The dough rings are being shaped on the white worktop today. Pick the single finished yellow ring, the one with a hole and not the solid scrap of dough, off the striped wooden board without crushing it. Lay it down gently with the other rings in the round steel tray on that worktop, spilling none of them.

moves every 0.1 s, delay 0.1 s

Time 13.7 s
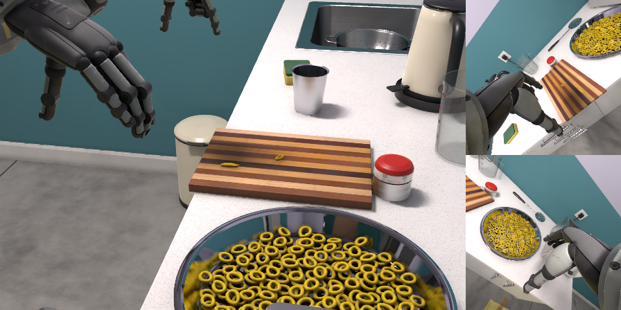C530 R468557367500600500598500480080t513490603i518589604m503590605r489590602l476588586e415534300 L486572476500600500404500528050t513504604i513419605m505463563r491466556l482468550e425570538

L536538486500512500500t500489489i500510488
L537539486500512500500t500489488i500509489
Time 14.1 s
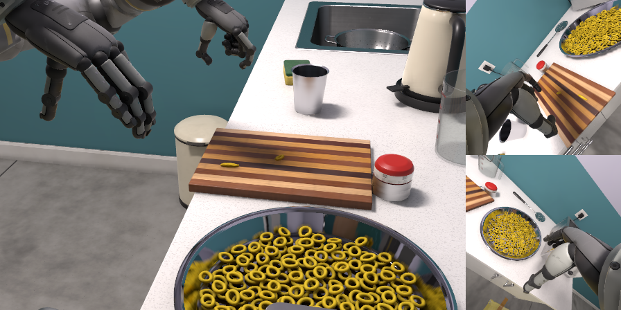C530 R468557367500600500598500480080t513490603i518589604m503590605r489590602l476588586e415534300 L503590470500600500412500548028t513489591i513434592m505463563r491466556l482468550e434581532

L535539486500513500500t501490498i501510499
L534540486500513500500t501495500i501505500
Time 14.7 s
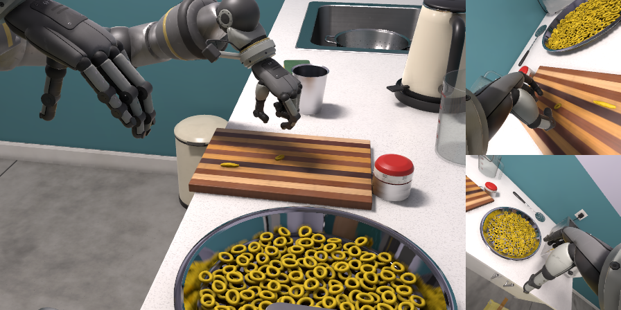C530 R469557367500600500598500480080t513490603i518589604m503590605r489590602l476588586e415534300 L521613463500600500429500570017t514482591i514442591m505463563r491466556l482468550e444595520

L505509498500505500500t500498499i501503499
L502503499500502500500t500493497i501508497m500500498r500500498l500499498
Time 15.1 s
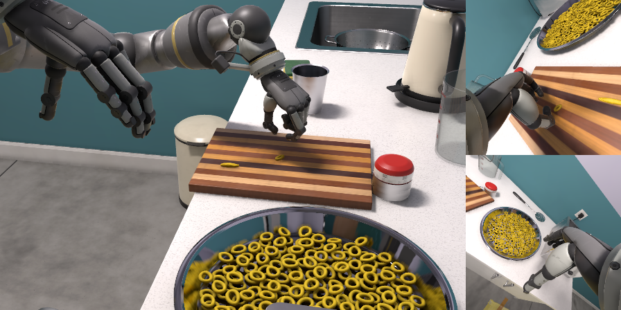C530 R468557367500600500598500480080t513490603i518589604m503590605r489590602l476588586e415534300 L522614462500600500431500572009t514477589i515447590m505463561r492466555l482467549e445596518

Lm500500501r500500501
hold
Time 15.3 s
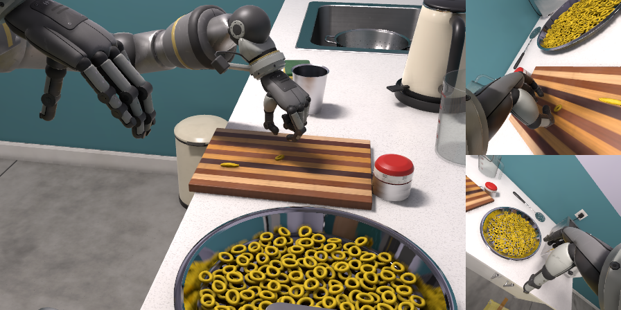C530 R468557367500600500598500480080t513490603i518589604m503590605r489590602l476588586e415534300 L522614462500600500431500572013t514478590i514443592m505463563r492466555l482467550e445596518

hold
L500506500
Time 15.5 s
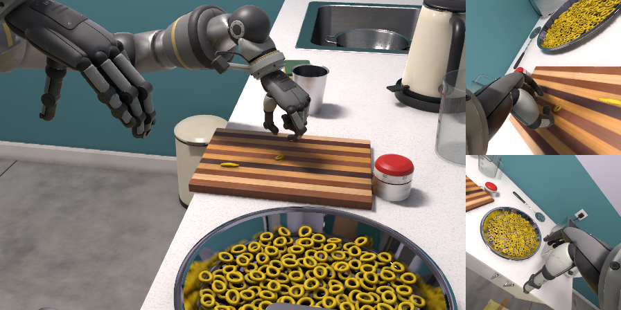C530 R468557367500600500598500480080t513490603i518589604m503590605r489590602l476588586e415534300 L522614462500600500431500572013t514478590i514442592m505463563r492466555l482467550e445596518

L500513501
L499520501
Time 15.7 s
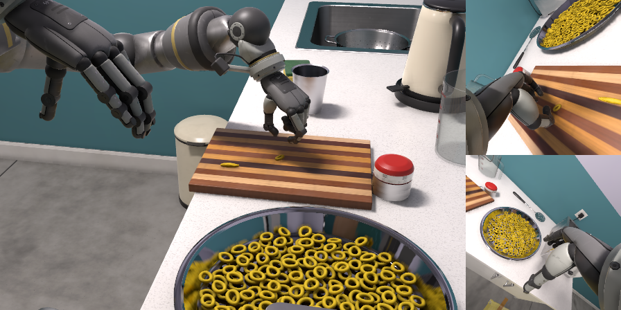C530 R468557367500600500598500480080t513490603i518589604m503590605r489590602l476588586e415534300 L522617462500600500431500572013t514478590i514442592m505463563r492466555l482467550e444597518

L499522501
L500517501
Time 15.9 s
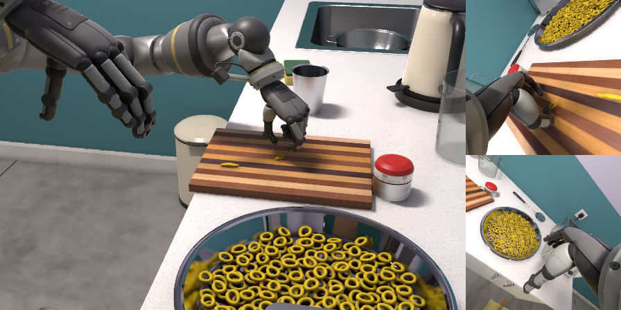C530 R468557367500600500598500480080t513490603i518589604m503590605r489590602l476588586e415535300 L522622463500600500431500572013t514478590i514442592m505463563r492466555l482467550e443598519

L500510500
L500507500
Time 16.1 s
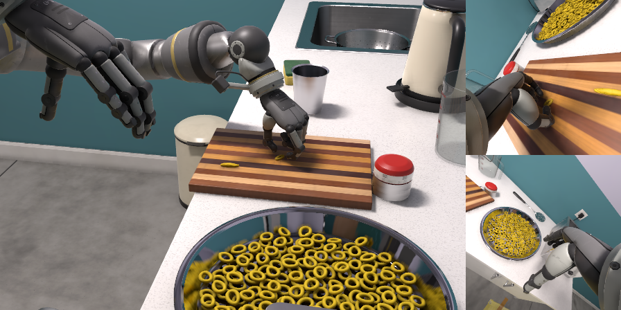C530 R468557367500600500598500480080t513490603i518589604m503590605r489590602l476588586e415534300 L522624463500600500431500572013t514478590i514442592m505463563r492466555l482467550e442599519

L500505500
L500503500
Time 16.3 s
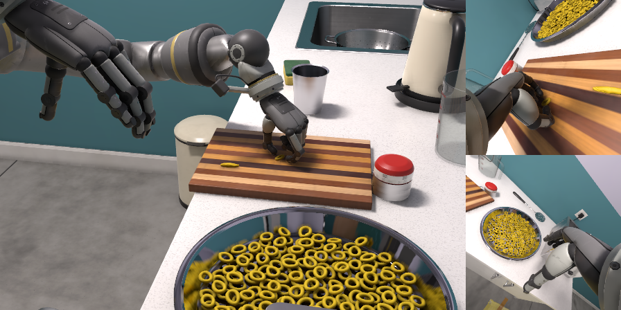C530 R468557367500600500598500480080t513490603i518589604m503590605r489590602l476588586e415534300 L522625463500600500431500572013t514478590i514442591m505463563r492466555l482467550e442600519

hold
hold
hold
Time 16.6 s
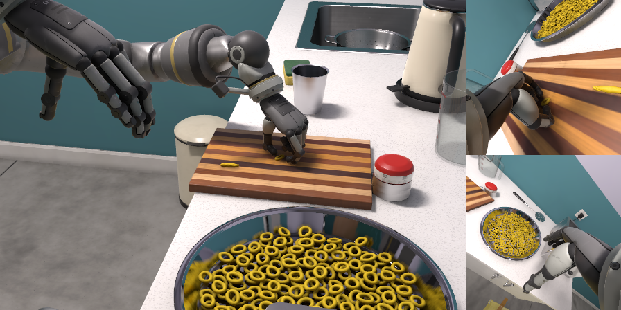C530 R468557367500600500598500480080t513490603i518589604m503590605r489590602l476588586e415534300 L522625463500600500431500572013t514478590i514442591m505463563r492466555l482467550e442600519

Lt500497500i500502500
Lt500495500i500505500
hold
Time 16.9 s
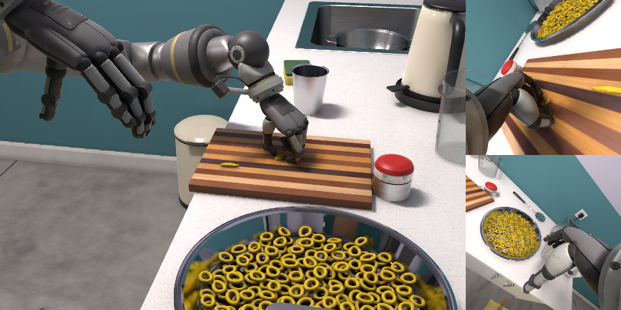C530 R468557367500600500598500480080t513490603i518589604m503590605r489590602l476588586e415535300 L522625463500600500431500572010t514476590i514444591m505464562r492466555l482467550e442600519

Li500504501
Li500504501
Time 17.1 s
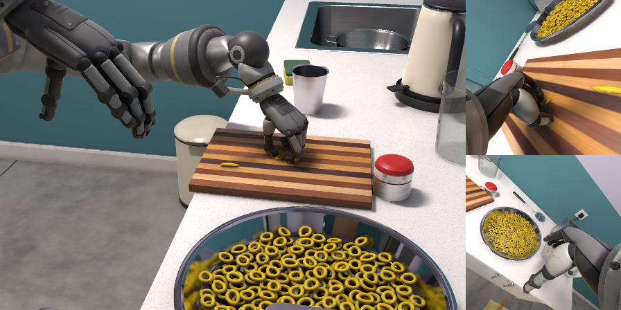C530 R468557367500600500598500480080t513490603i518589604m503590605r489590602l476588586e415535300 L522626463500600500431500572007t514474590i515446591m505464562r492466555l482467550e442600519

Lt500499500i500504501
Lt500498500i500505500
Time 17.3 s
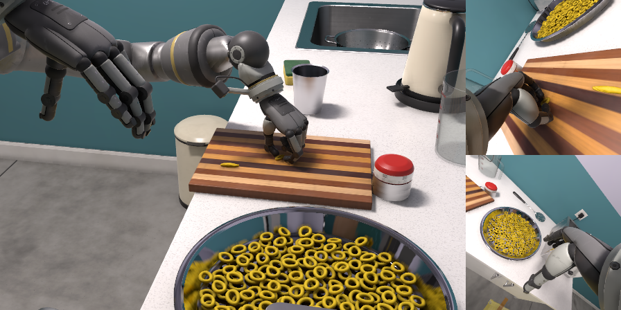C530 R468557367500600500598500480080t513490603i518589604m503590605r489590602l476588586e415534300 L522625463500600500431500572005t514473590i515448592m505464562r492466555l482467550e442600519

Lt500498500i500505500
Lt500497500i500505500
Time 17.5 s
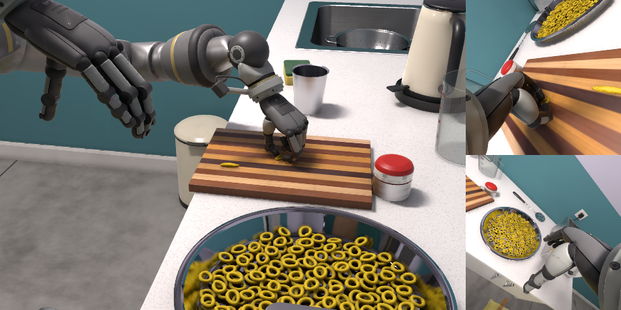C530 R468557367500600500598500480080t513490603i518589604m503590605r489590602l476588586e415535300 L522625463500600500431500572003t514472591i515451591m505464562r492466555l482467550e442600519

Lt500501500i500501500
Lt500499499i500501499m500500498r500500499l501500498
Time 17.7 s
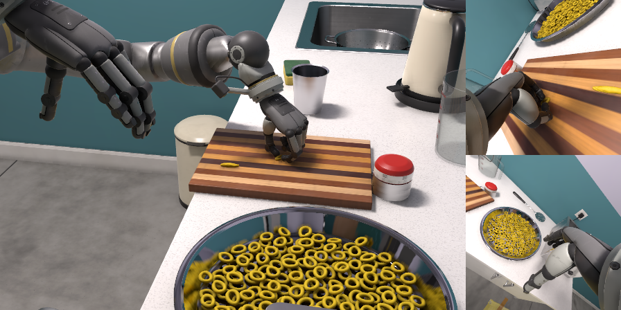C530 R468557367500600500598500480080t513490603i518589604m503590605r489590602l476588586e415534300 L522625462500600500431500572001t514472591i515452592m505464562r492466555l482467550e442600519

Lt501499498m500500497r500500498
Lt501497499i501503499
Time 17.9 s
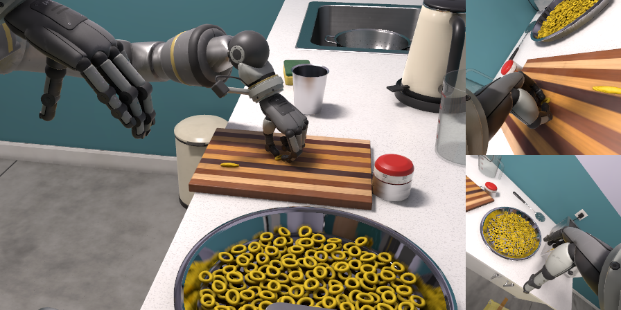C530 R468557367500600500598500480080t513490603i518589604m503590605r489590602l476588586e415535300 L522625463500600500431500572002t514472590i515452591m505464561r492466555l482467550e442600519

Lm500500497r500500498l500500498
Lr500500498
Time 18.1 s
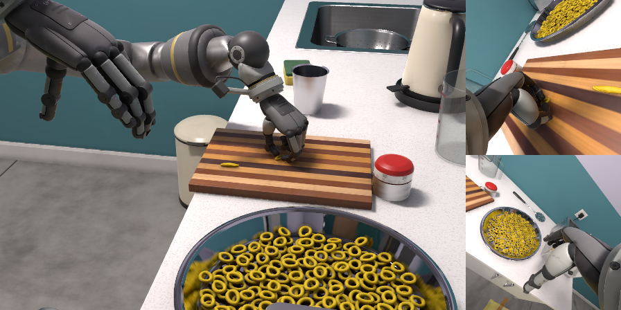C530 R468557367500600500598500480080t513490603i518589604m503590605r489590602l476588586e415534300 L522625463500600500431500572001t515472590i516453591m505464559r492466554l482467548e442600519

hold
Li500502499m500500499r500499498l500499499
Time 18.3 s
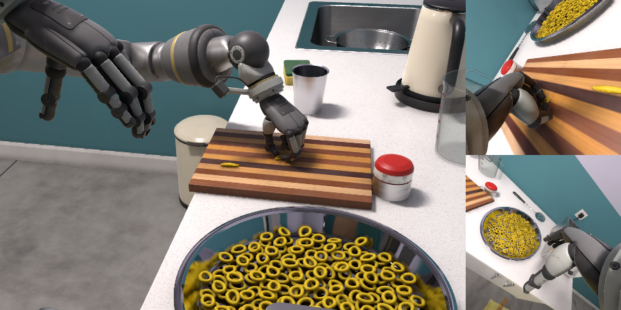C530 R468557367500600500598500480080t513490603i518589604m503590605r489590602l476588586e415534300 L522625463500600500431500572001t515472590i516453591m505463558r492466552l482467547e442600519

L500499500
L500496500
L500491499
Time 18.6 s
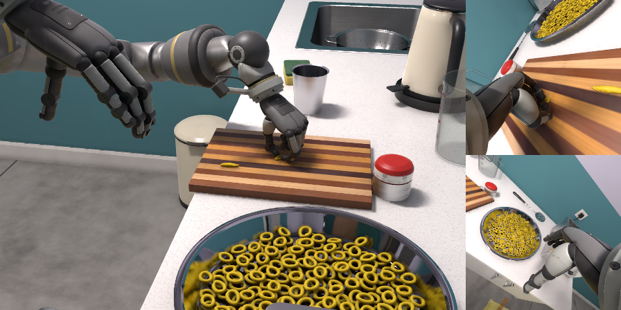C530 R468557367500600500598500480080t513490603i518589604m503590605r489590602l476588586e415535300 L522625463500600500431500572001t515472590i516453591m505463557r492465551l482466547e442599519

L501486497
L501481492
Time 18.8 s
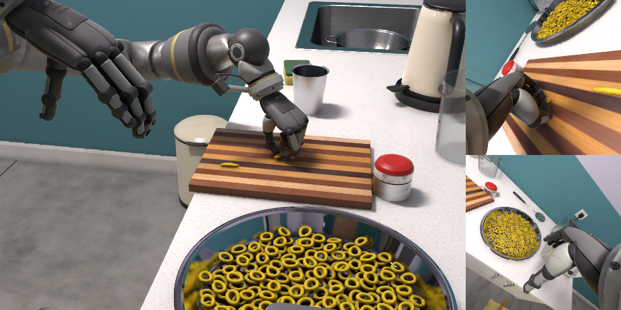C530 R468557367500600500598500480080t513490603i518589604m503590605r489590602l476588586e415534300 L522623462500600500431500572001t515472590i516453591m505463557r492465551l482466547e443599518

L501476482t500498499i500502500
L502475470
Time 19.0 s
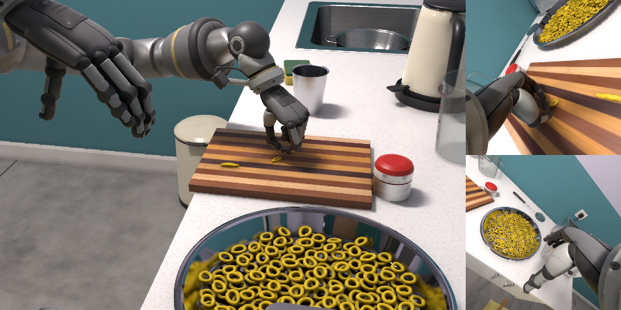C530 R468557367500600500598500480080t513490603i518589604m503590605r489590602l476588586e415534300 L522618460500600500431500572000t515470590i516454591m505463557r492465551l482466547e445598516

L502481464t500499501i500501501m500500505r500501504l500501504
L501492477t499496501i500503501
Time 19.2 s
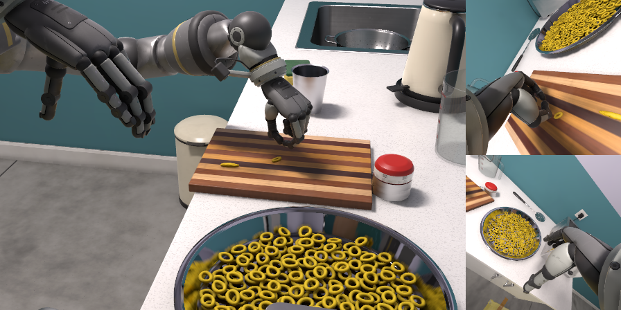C530 R468557367500600500598500480080t513490603i518589604m503590605r489590602l476588586e415534300 L523613453500600500431500572000t515469589i516455591m505464557r492465551l482466547e450597512

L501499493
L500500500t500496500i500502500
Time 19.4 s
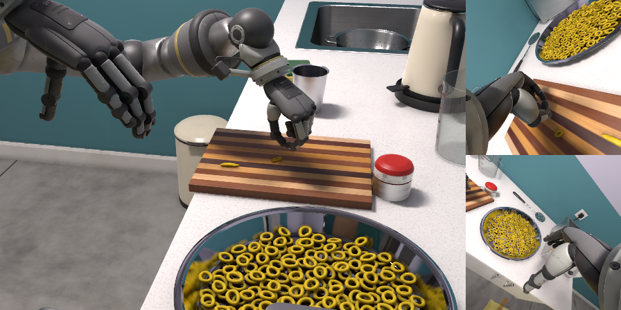C530 R469557367500600500598500480080t513490603i518589604m503590605r489590602l476588586e415535300 L523612449500600500431500572000t514467591i516457592m505464562r492466555l482467550e451598511

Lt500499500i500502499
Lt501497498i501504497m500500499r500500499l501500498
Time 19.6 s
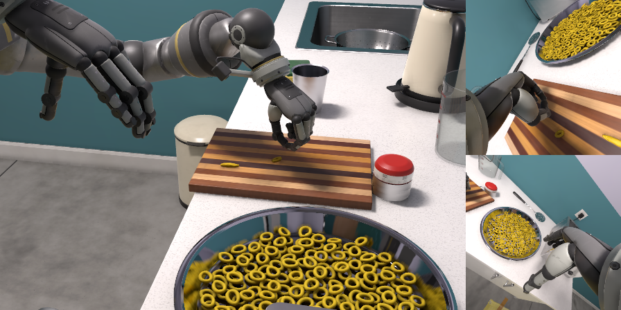C530 R468557367500600500598500480080t513490603i518589604m503590605r489590602l476588586e415534300 L523612449500600500431500572000t514466591i516457592m505464562r492466555l482467550e451597511

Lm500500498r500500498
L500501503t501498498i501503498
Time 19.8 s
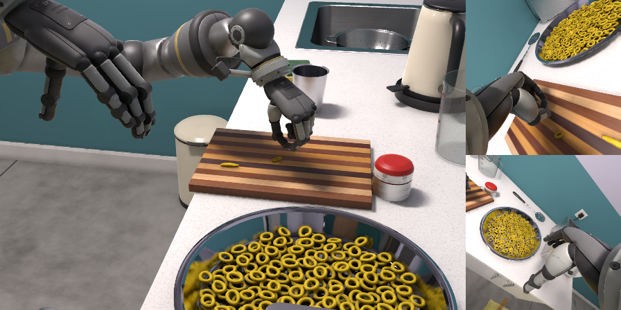C530 R468557367500600500598500480080t513490603i518589604m503590605r489590602l476588586e415535300 L523612449500600500431500572000t514466590i516457591m505464561r492466554l482467549e451598511

R500500500 L497503515500503500500t500501499i500499499
L494505527500506500500t500507501i499491500m500500501r500500501l500500501
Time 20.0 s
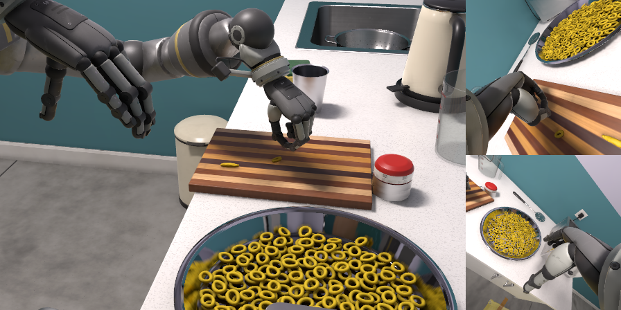C530 R469557367500600500598500480080t513490603i518589604m503590605r489590602l476588586e415535300 L522613451500600500432500574000t515467590i516457591m505464560r492466553l482467548e449597512

L494505528500506500500t500511501i498486500m500500502r500500502
L496505521500505500500t500511502
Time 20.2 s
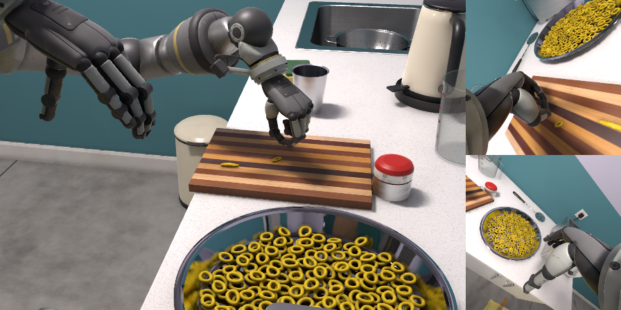C530 R468557367500600500598500480080t513490603i518589604m503590605r489590602l476588586e415535300 L521614458500600500436500577002t515472591i515450591m505464561r492467554l482467549e446597516

L498503511t500507501l500500501
Lt500503499
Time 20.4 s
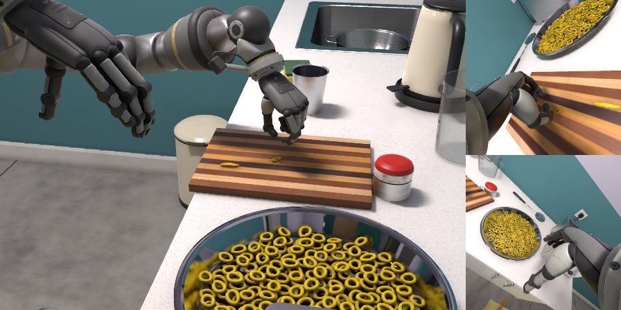C530 R468557367500600500598500480080t513490603i518589604m503590605r489590602l476588586e415535300 L520614460500600500438500578011t515478592i515444591m505464562r492467555l482467550e445596518

Lt500501499
Li500499500
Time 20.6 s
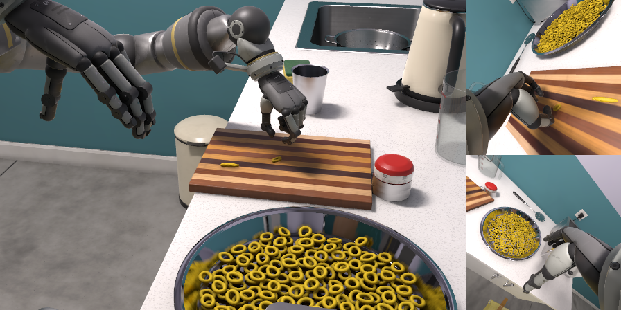C530 R468557367500600500598500480080t513490603i518589604m503590605r489590602l476588586e415535300 L520614461500600500438500578013t514478591i514443591m505464562r492467555l482467550e445596518

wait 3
L500506500
L500513500
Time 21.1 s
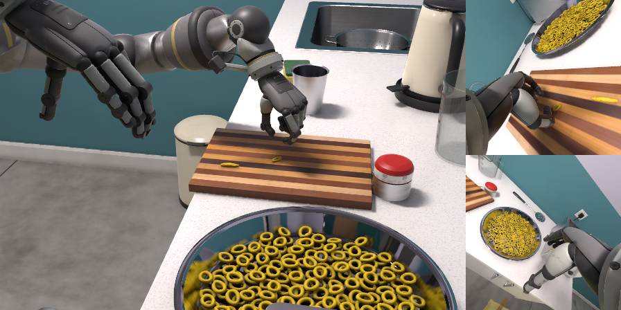C530 R468557367500600500598500480080t513490603i518589604m503590605r489590602l476588586e415534300 L520615461500600500438500578013t514478591i514443591m505464562r492467555l482467550e444597518

L501520501
L501521501
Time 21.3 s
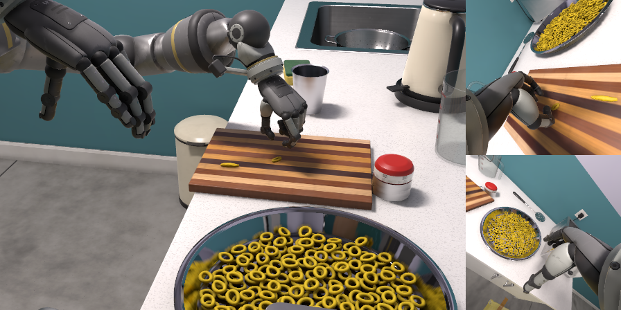C530 R468557367500600500598500480080t513490603i518589604m503590605r489590602l476588586e415535300 L520618461500600500438500578013t514478591i514442591m505464562r492467555l482467550e444598518

L500517500
L500511500
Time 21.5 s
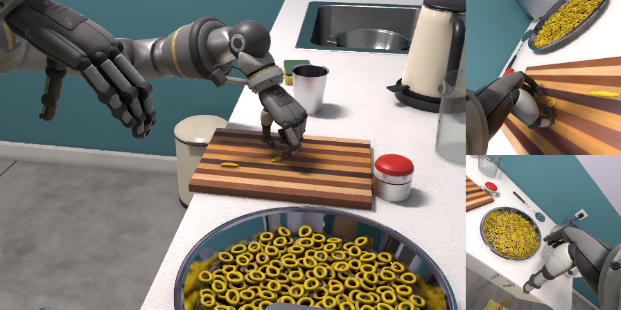C530 R469557367500600500598500480080t513490603i518589604m503590605r489590602l476588586e415535300 L521623461500600500438500578013t514478591i514442591m505464562r492467555l482467550e443599518

L500507500
L500505500
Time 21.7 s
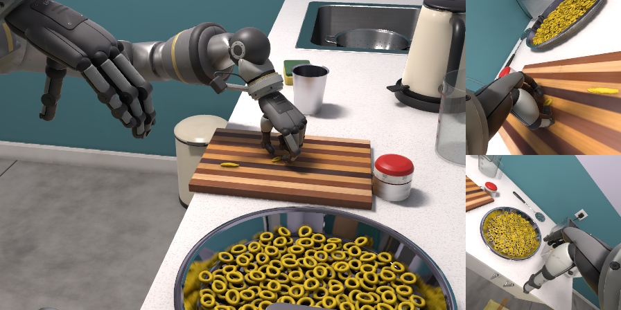C530 R468557367500600500598500480080t513490603i518589604m503590605r489590602l476588586e415535300 L521625461500600500438500578013t514478591i514442591m505464562r492467555l482467550e442600518

hold
hold
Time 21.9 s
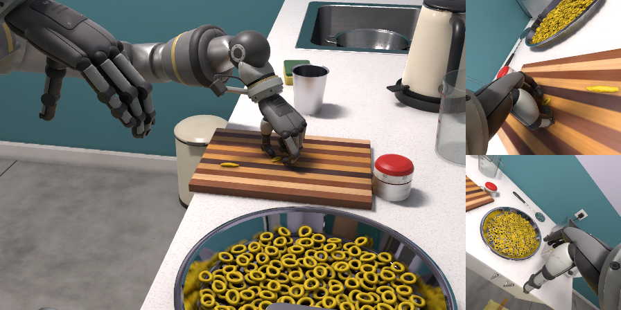C530 R468557367500600500598500480080t513490603i518589604m503590605r489590602l476588586e415535300 L521625461500600500438500578013t514478591i514443591m505464562r492467555l482467550e442600518

hold
Lt500498500i500502501
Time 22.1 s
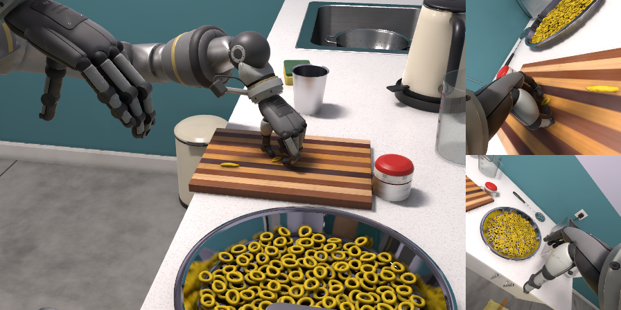C530 R468557367500600500598500480080t513490603i518589604m503590605r489590602l476588586e415535300 L521625461500600500438500578012t515478591i514443591m505464562r492467555l482467550e442600518

Lt500495500i500504501
Li500505500
L500501500i500505500
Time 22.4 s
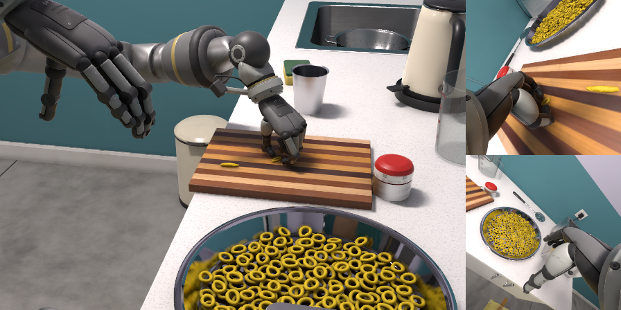C530 R468557367500600500598500480080t513490603i518589604m503590605r489590602l476588586e415535300 L521625461500600500438500578007t515474591i515446592m505464562r492467555l482467550e442600518

Li501505500
Lt500499500i501505500
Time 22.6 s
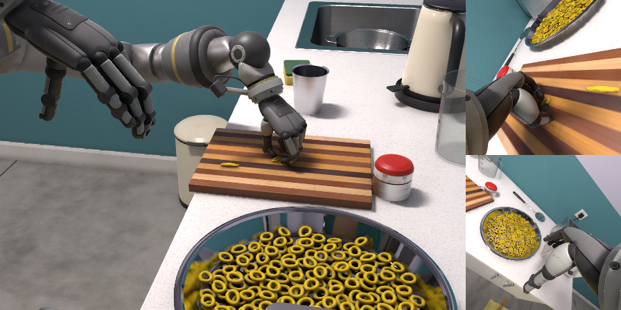C530 R468557367500600500598500480080t513490603i518589604m503590605r489590602l476588586e415535300 L521625461500600500438500578004t515473591i515449591m505464562r492467555l482467550e442600518

Lt500498500i501505500
Lt500498500i500505500
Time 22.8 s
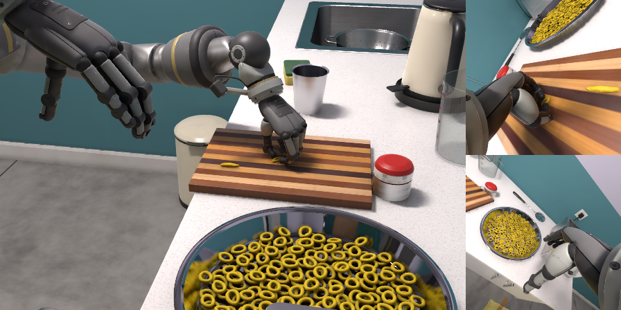C530 R468557367500600500598500480080t513490603i518589604m503590605r489590602l476588586e415535300 L521625461500600500438500578002t515473591i516452591m505464562r492467555l482467550e442600518

Lt500497500i500504500
Lt500500499i500501499
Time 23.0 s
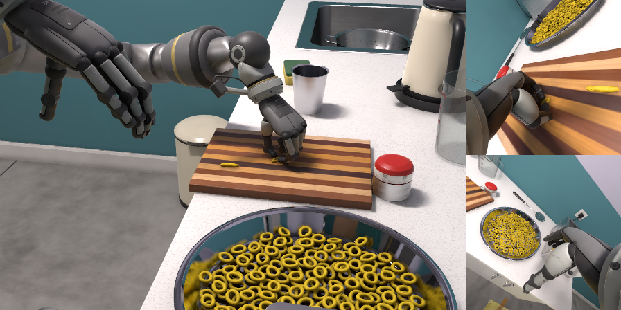C530 R468557367500600500598500480080t513490603i518589604m503590605r489590602l476588586e415535300 L521625461500600500438500578001t514472591i515453592m505464562r492467555l482467550e442600518

Lt500499499i500501499m500500498r500499498l500500498
Lt500497499i500503499m500500497r500500498
Lr500500497
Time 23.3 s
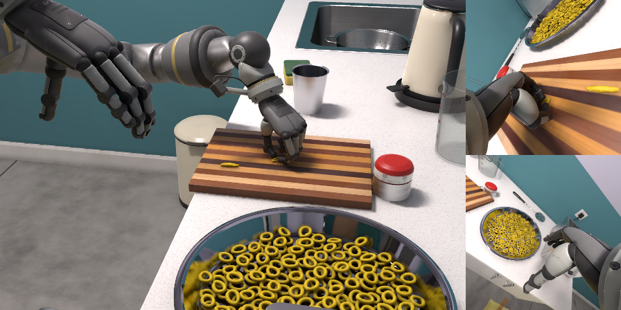C530 R468557367500600500598500480080t513490603i518589604m503590605r489590602l476588586e415535300 L521626461500600500438500578002t514473590i516453591m506464561r492466554l482467549e442600518

Lm500500497r500500498l501499498
hold
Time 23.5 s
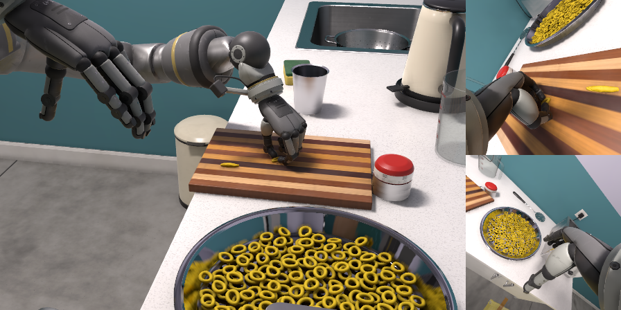C530 R468557367500600500598500480080t513490603i518589604m503590605r489590602l476588586e415535300 L521625461500600500438500578001t514472591i515453592m506464559r492466553l482467548e442600518

L500500500t501497499r500499499
L500497500l500500499
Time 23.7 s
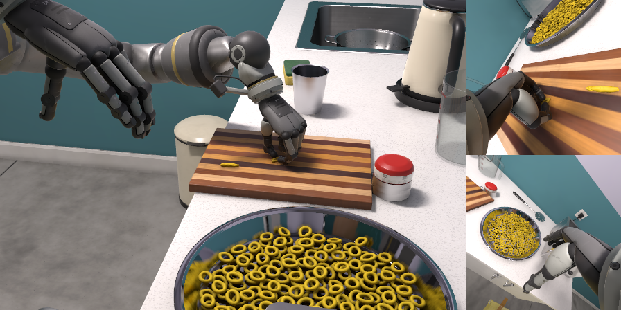C530 R468557367500600500598500480080t513490603i518589604m503590605r489590602l476588586e415535300 L521625461500600500438500578001t514472591i515453592m506463558r492466552l483466547e442600518

L500493500
L500487498
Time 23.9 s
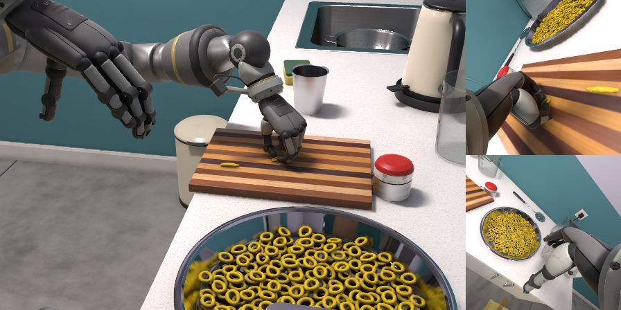C530 R468557367500600500598500480080t513490603i518589604m503590605r489590602l476588586e415535300 L520623461500600500438500578001t515472591i515453592m506464558r492465551l482467546e443600518

L500482494
L501477484
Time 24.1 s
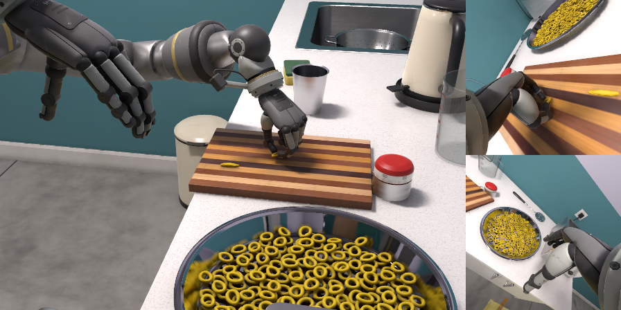C530 R468557367500600500598500480080t513490603i518589604m503590605r489590602l476588586e415535300 L521619459500600500437500578000t515471591i515454592m506464558r492465551l482467546e444599517

L503475472i501503499
L504479460
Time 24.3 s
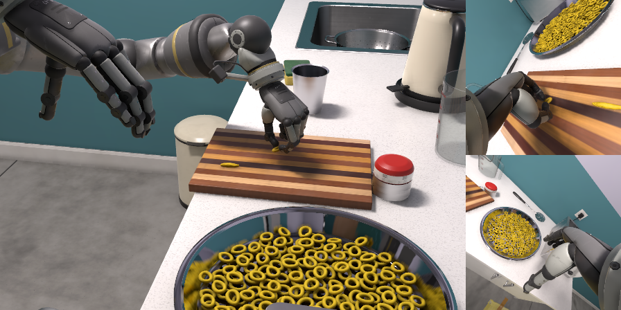C530 R468557367500600500598500480080t513490603i518589604m503590605r489590602l476588586e415534300 L521615454500600500438500578000t515471591i516454592m506464558r492465551l482467546e448598514

L504485452
L504492449
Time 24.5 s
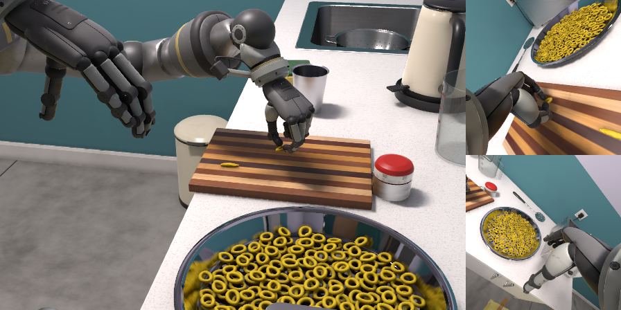C530 R468557367500600500598500480080t513490603i518589604m503590605r489590602l476588586e415535300 L522611441500600500438500578000t515472591i516454592m506464558r492465551l482467546e453598507

L504497448
L504500447
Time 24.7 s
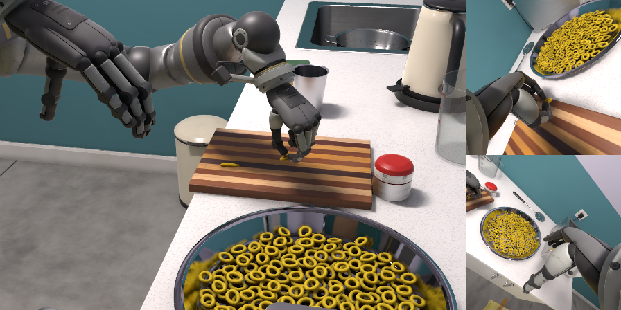C530 R468557367500600500598500480080t513490603i518589604m503590605r489590602l476588586e415535300 L523611430500600500438500578000t515472591i516454592m506464558r492465551l482467546e458599500

L504500447
L504500447
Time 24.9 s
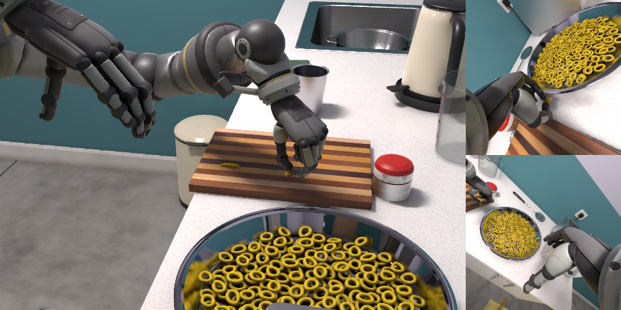C530 R468557367500600500598500480080t513490603i518589604m503590605r489590602l476588586e415535300 L524611418500600500438500578000t515472591i516454592m506464558r492465551l482467546e462599491

L504500448
L504502448
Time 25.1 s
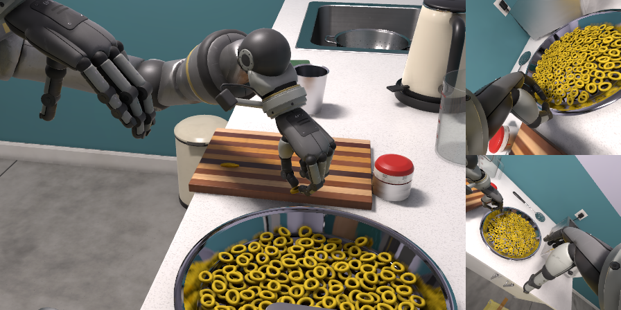C530 R468557367500600500598500480080t513490603i518589604m503590605r489590602l476588586e415535300 L525611409500600500438500578000t515472591i516454592m506464558r492465551l482467546e465599482

L504504448
L504511450
